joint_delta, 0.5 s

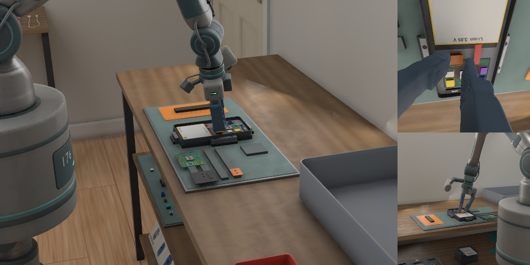R joints -26 47 111 34 15 -9, 507 268 52, 9 20 -98, -4 98 20, 21. Torso joints 232. Base. Camera 574 -1356 706, -7 92 -39, 100 6 -4

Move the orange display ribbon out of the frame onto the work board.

R522516487610541221500 B500500500
